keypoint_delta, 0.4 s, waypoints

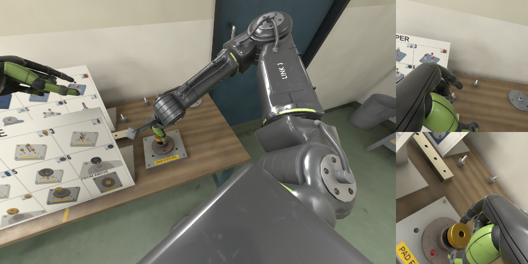R -150 420 317, 1 100 -1, -68 2 74, 29, tips 15 17 124, 15 77 126, 7 44 66, -10 42 58, -22 41 53. L -325 185 303, 57 68 46, 63 0 -78, 40, tips 15 -9 124, 15 -85 125, 6 -43 74, -10 -40 66, -22 -39 59. Base. Head -39 51. Camera 1420, 0 78 63, 100 0 0

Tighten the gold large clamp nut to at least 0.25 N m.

R502500499520500529480500475t500499500i500501500m500500508r500501507l501498506 L501499500499501501499501501t500499500m500499499r500500500l501500499 B500500500 E501500
